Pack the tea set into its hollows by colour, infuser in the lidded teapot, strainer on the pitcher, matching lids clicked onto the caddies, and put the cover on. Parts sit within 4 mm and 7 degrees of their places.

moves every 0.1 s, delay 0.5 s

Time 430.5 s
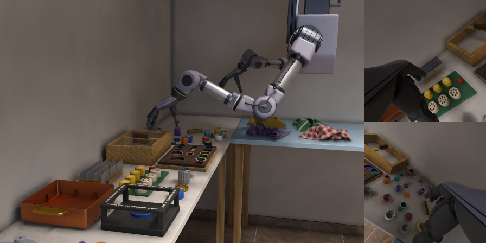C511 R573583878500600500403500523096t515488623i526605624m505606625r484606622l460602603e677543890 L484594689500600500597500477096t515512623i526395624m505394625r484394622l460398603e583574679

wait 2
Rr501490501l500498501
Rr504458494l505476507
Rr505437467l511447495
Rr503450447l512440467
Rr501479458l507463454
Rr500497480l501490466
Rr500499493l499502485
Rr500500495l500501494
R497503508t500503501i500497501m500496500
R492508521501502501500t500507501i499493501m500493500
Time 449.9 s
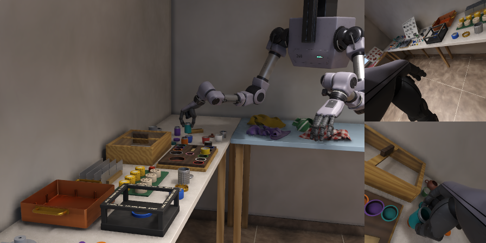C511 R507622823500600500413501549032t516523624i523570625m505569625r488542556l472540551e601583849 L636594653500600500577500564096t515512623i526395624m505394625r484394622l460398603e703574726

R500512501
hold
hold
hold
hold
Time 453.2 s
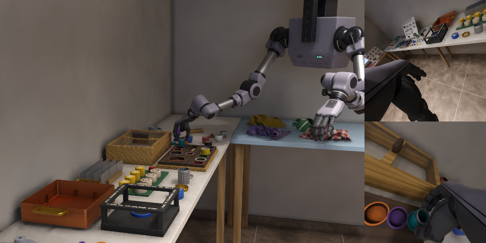C511 R502634815500600500417500556046t515516624i523577626m505576626r488541559l473539554e595577839 L636594653500600500577500564096t515512623i526395624m505394625r484394622l460398603e703574726

R511506555500509499500r500500501
R511507554501509499500
R510507554501509500500
R510507555500509500500
R511507555500509500500
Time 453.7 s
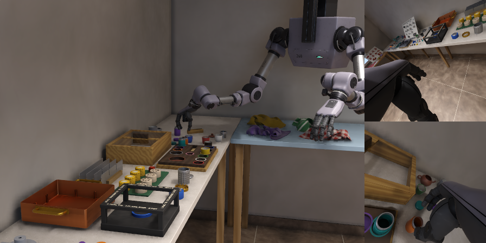C511 R507628840500600499425500567047t515516624i523577626m505577626r489540565l473538559e600583857 L636594653500600500577500564096t515512623i526395624m505394625r484394622l460398603e703574726

R511506555500508500500
R510506554500508500500
R510507556500509499500
R510507554500509499500
R511507555501509500500
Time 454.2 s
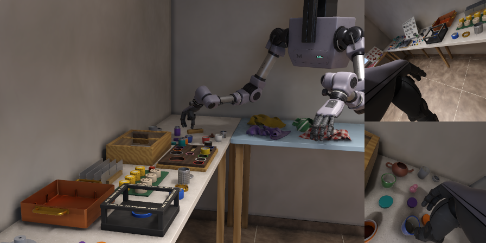C511 R512632866500600499436500577047t515516624i523577626m505577626r489540566l473538559e604584882 L636594653500600500577500564096t515512623i526395624m505394625r484394622l460398603e703574726

R511507555501509500500
R511509555500509500500
R510512551500508500500
R509515545500507500500
R506515530500505500500
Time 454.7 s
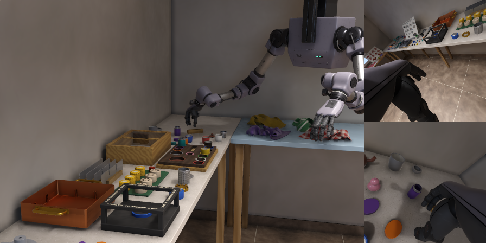C511 R518635894500600500449500586047t515516624i523577626m505577626r489540566l473538559e606576906 L636594653500600500577500564096t515512623i526395624m505394625r484394622l460398603e703574726

R503513516
R501508505
hold
hold
hold
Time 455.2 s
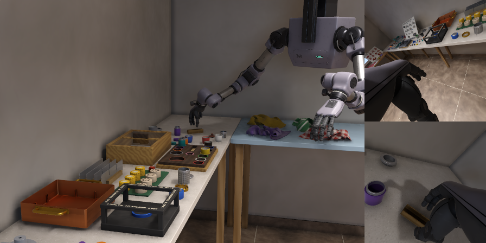C511 R522642919500600499461501592047t515516624i523577626m505577626r489540566l473538559e607566919 L636594653500600500577500564096t515512623i526395624m505394625r484394622l460398603e703574726

R500501499t500502500i500498500m500498500
R500503499t500505500i500495500m500494500
R500507499i500495500
R500510499t500505500i499495500m500494500
R501511500t500504500i499494500m500494500
R500509500t500504500i499494500m500494500
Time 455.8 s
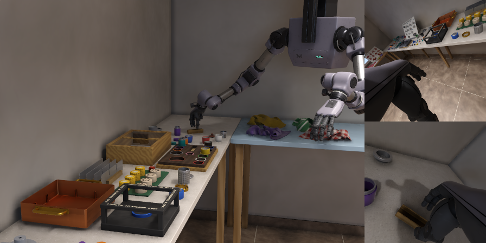C511 R523644920500600500461500592046t515516624i523577626m505577626r489540566l473538559e608567919 L636594653500600500577500564096t515512623i526395624m505394625r484394622l460398603e703574726

R500505500t500504500i499494500m500494500
Rt500504500i499494500m500494500
R500500500t500505500i499494500m500494500
Rt500505500i499494500m500494500
Rt500502499i500498499m500498499
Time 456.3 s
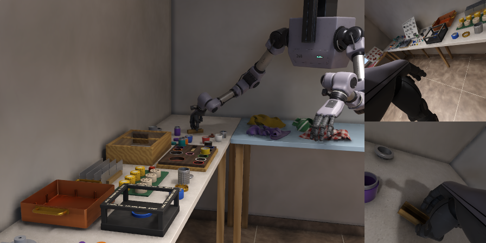C511 R523648920500600500461500592029t515523624i522568626m505567626r489540566l473538559e608571915 L636594653500600500577500564096t515512623i526395624m505394625r484394622l460398603e703574726

Rt501507498i500497498m500497498r500500499l500500499
Rt501512497i500496498m500496497r500500497l500500497
Ri500495499m500495498
R500499500r500500497l500500498
R500493500r500500497l500500498
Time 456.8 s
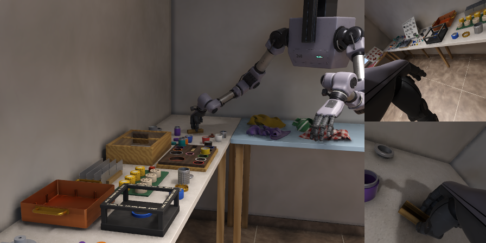C511 R523649920500600500461500592021t515525625i522561626m505561626r489540566l473538559e608571915 L636594653500600500577500564096t515512623i526395624m505394625r484394622l460398603e703574726

R500485499l500500498
R499475491500498500500r500500497l500500498
R498470478500495499500
R498474463500492499500r500501497l500501498
R497482452500489500500
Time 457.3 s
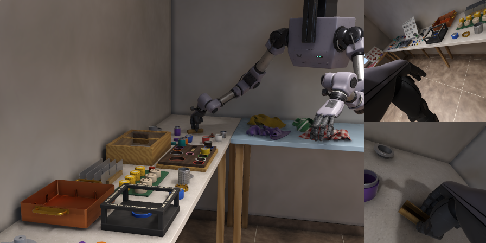C511 R523648919500600499461500592020t515527624i522562626m505561626r489540562l473538556e608570915 L636594653500600500577500564096t515512623i526395624m505394625r484394622l460398603e703574726

R497488444500488500500
R497491444500487500500r500501498l500501498
R497493444500487500500
R497493444500487500500
R497493443500488500500
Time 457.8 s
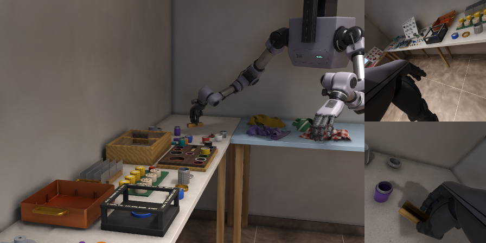C511 R522635903500600500449500586020t515527624i522562626m505561626r488541558l473539553e608568918 L636594653500600500577500564096t515512623i526395624m505394625r484394622l460398603e703574726

R496493443499488500500
R497493444499487500500
R497493445500487500500
R497493445500488500500
R496493444500488500500
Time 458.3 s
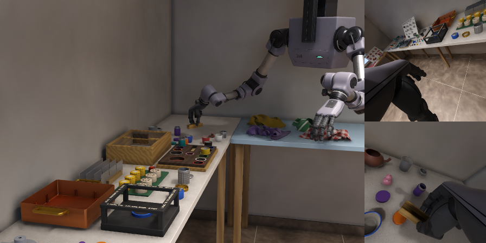C511 R520631876500600500433500574020t515527624i522562626m505561626r488542556l472539551e610582897 L636594653500600500577500564096t515512623i526395624m505394625r484394622l460398603e703574726

R497493444500487500500
R497494445500487500500
R497493443499487500500
R497493443499487500500
R497493444499487500500
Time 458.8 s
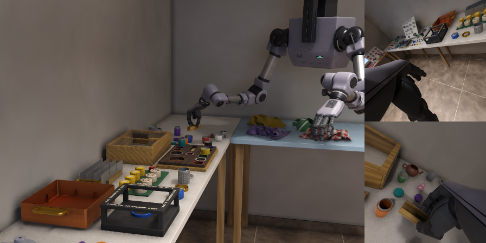C511 R518627844500600500417500555020t515527624i522562626m505561626r488542556l472539551e611588872 L636594653500600500577500564096t515512623i526395624m505394625r484394622l460398603e703574726

R497496445500488500500
R497503446500488501500
R497514452499489501500
R499529470499493500500
R500539490
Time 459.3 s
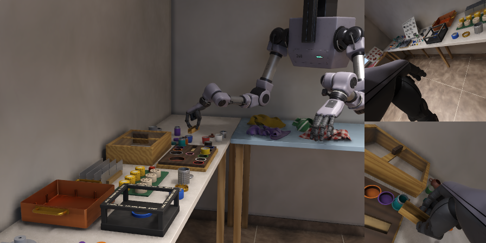C511 R517624818501600500407500536020t515527624i522562626m505561626r488542556l472539551e610587849 L636594653500600500577500564096t515512623i526395624m505394625r484394622l460398603e703574726

R501536500
R500525502
R499510501
hold
R500501501
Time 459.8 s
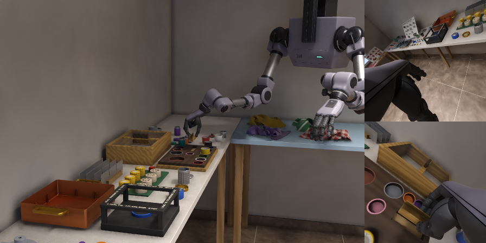C511 R516633798500600500402500522020t515527624i522562626m505561626r488542556l472539551e609583836 L636594653500600500577500564096t515512623i526395624m505394625r484394622l460398603e703574726

hold
hold
R501500500500499500500
R502501500
R502504500
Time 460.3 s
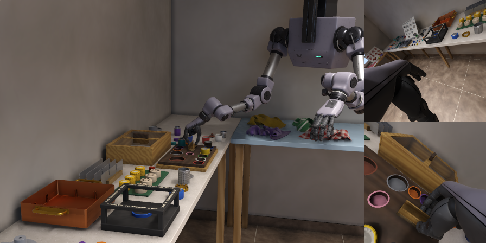C511 R516640799500600500403500522020t515527624i522562626m505561626r488542556l472539551e609583837 L636594653500600500577500564096t515512623i526395624m505394625r484394622l460398603e703574726

R501505500
R500506500
R500506500
R500506500
R500506500
R500506500
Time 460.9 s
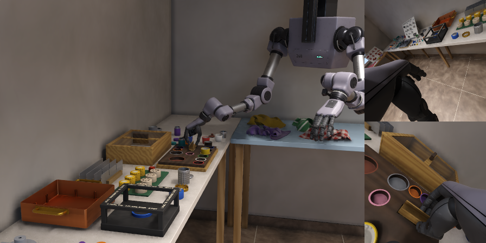C511 R516641799500600500402500522020t515527624i522562626m505561626r488542556l472539551e609583837 L636594653500600500577500564096t515512623i526395624m505394625r484394622l460398603e703574726

R500505500
R501500500
hold
hold
R500500500
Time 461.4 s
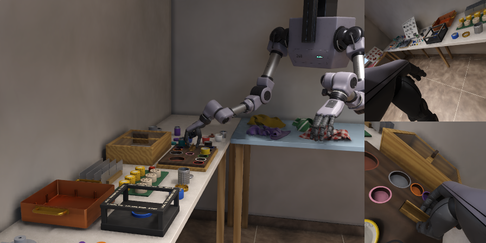C511 R516644799500600500402500522020t515527624i522561626m505561626r488542556l472539551e609583837 L636594653500600500577500564096t515512623i526395624m505394625r484394622l460398603e703574726

hold
hold
R500501500t501507499i500496499m500497499r500501500
Rt500502500i500499500m500499500r500501500
Rt500499500i500501500m500501500r500499500
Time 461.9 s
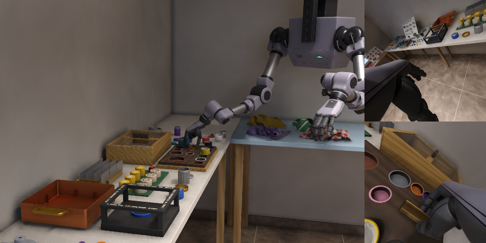C511 R516644799500600500402500522020t515527624i522561626m505561626r488542556l472539551e609583837 L636594653500600500577500564096t515512623i526395624m505394625r484394622l460398603e703574726

Rr500499500
Ri500502500m500501500
Rt500499500m500502500
R500495500t500496500i500505500m500505500
R500486500t500492500i501512500m500511500r500499504l500499503
R500472500t500495500i501509500m500509500r500499505l500498505
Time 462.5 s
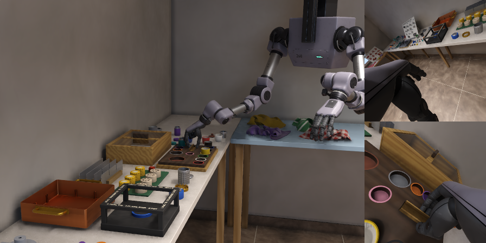C511 R516644799500600500402500522022t514525625i522562626m505562626r488542556l472539551e609583837 L636594653500600500577500564096t515512623i526395624m505394625r484394622l460398603e703574726

R499461501t500499500i500505500m500505500r500500507l500499506
R496457509500499500500t501502500r500499506l500499505
R490461519t501503500i500499500m500499500
R484477534501498500500r500500503l500500502
R479491545501497500500t500501500
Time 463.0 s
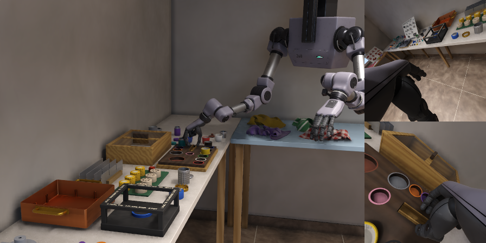C511 R516636799500600499402500522039t514519625i523573626m505572626r489541560l473538555e609583837 L636594653500600500577500564096t515512623i526395624m505394625r484394622l460398603e703574726

R477502550500497500500r500500501
R476505550500498500500
R476506550500497500500
R477506550500497500500
R477507550500497500500
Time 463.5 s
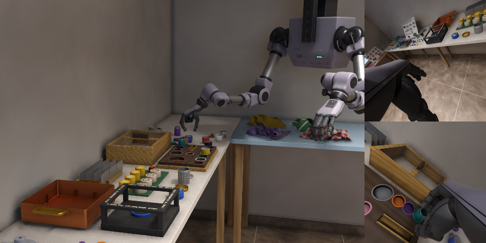C511 R509623814500600500402500518035t515522625i523572626m505572626r489540566l473538559e606584847 L636594653500600500577500564096t515512623i526395624m505394625r484394622l460398603e703574726

R477507550500498500500
R476506549500498500500
R477507550500497500500
R477508549500497500500
R477509549500497501500
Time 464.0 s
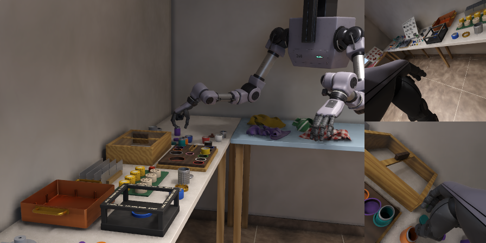C511 R497627840500600500401500513035t515522625i523572626m505572626r489540566l473538559e597582868 L636594653500600500577500564096t515512623i526395624m505394625r484394622l460398603e703574726

R479511544500498501500
R482515539500498501500
R488516526
R495513512
R499509503
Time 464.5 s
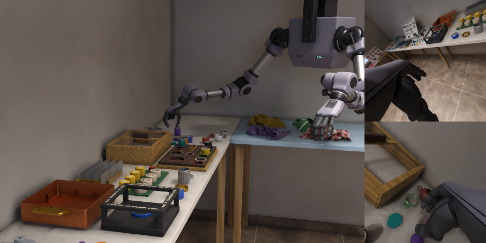C511 R485631866500600500400500508035t515522625i523572626m505572626r489540566l473538559e589575883 L636594653500600500577500564096t515512623i526395624m505394625r484394622l460398603e703574726

hold
hold
hold
R499510499t500502500i500497500m500497500
R499519499t500505500i499494500m500494500
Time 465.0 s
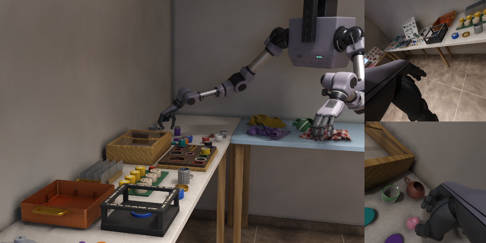C511 R481637875500600499400500507035t515522625i523572626m505572626r489540566l473538559e584571884 L636594653500600500577500564096t515512623i526395624m505394625r484394622l460398603e703574726

R499522499t500505500i499494500
R500517500t500505500i499494500m500494500
R500510500t500505500i499494500m500494500
Rt500505500i499493500m500494500
Rt500505500i499493500m500494500
Rt499500500m500494500
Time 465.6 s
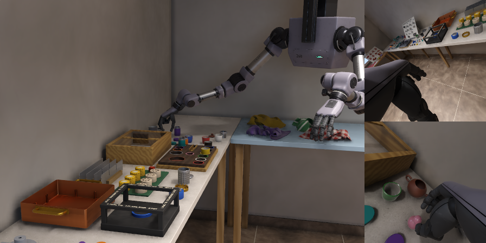C511 R480642875500600499400500507028t515525625i522568626m505568626r489540566l473538559e582571879 L636594653500600500577500564096t515512623i526395624m505394625r484394622l460398603e703574726

Rt500500499i500499499m500496499
Rt501507498i500496498m500498498r500500499
R500499500t501512497i500495498m500498498r500500497l500500498
R500493500t501510498m500499499
R500484501m500498499r500500497l500500497
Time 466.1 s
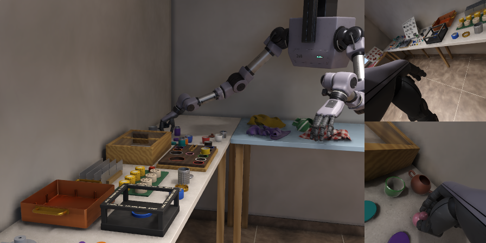C511 R480646875500600500400500507015t515530625i522560626m505559626r489540566l473538559e582570877 L636594653500600500577500564096t515512623i526395624m505394625r484394622l460398603e703574726

R500470501m500497499r500500497
R500458500r500500497l500500498
R499448500r500500497l500500498
R500446498500499499500t501509498r500501498l500500498
R504454486500497499500t501510497i499494498m500496498r500501498l500501498
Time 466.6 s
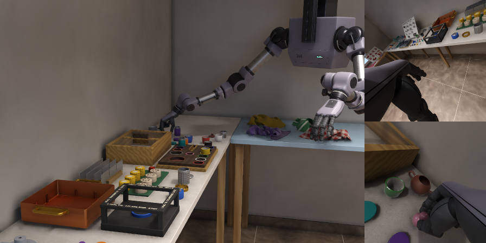C511 R480644874499600500400500507013t515530624i521559626m505559625r489540563l473538557e583571879 L636594653500600500577500564096t515512623i526395624m505394625r484394622l460398603e703574726

R509466472500496499500r500501498l500501498
R514482457500494499500r500501498l500501498
R516495449500492500500r500501498
R517504446499492500500
R517506445499492500500r500501499l500501499
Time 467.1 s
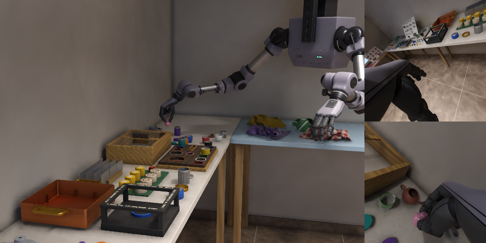C511 R480620874500600500400500506013t515531624i521559626m505559625r489541559l473538554e585569892 L636594653500600500577500564096t515512623i526395624m505394625r484394622l460398603e703574726

R516507447500492499500
R516506447500492499500
R516506446500492500500
R516507446500492500500
R517508446500492500500
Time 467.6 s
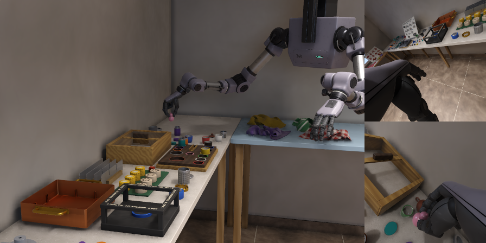C511 R489615847500600500400500492013t515531624i521559626m505558625r488542556l472539552e589575881 L636594653500600500577500564096t515512623i526395624m505394625r484394622l460398603e703574726

R516507447499492500500
R517507446499492500500
R517506447500492500500
R517507447500492500500
R517508446500492500500
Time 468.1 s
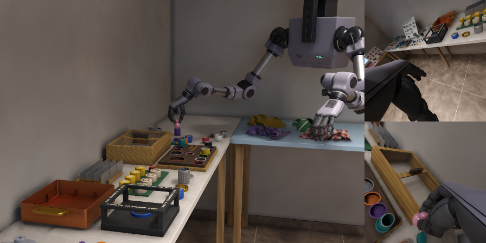C511 R497619819500600500402500478013t515531624i521559626m505558625r488543556l472540551e594580860 L636594653500600500577500564096t515512623i526395624m505394625r484394622l460398603e703574726

R516510447500492500500
R515513450500493500500
R513522460499494500500
R510530472499496500500
R505528488500498500500
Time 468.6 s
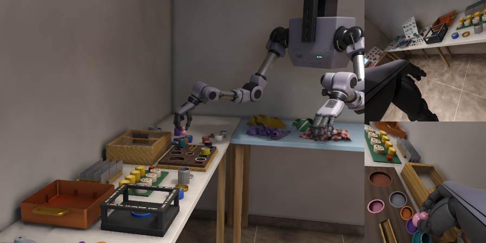C511 R505622794500600500406500465013t515531624i521559626m505558625r488543556l472540551e599579839 L636594653500600500577500564096t515512623i526395624m505394625r484394622l460398603e703574726

R501521496
R499510500
hold
R500501501
hold
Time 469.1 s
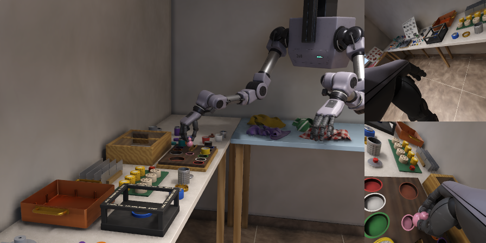C511 R512634773501600500410501456013t515531624i521559626m505558625r488543556l472540551e601574827 L636594653500600500577500564096t515512623i526395624m505394625r484394622l460398603e703574726

hold
R499500500
R498501500
R499503500
R500505500
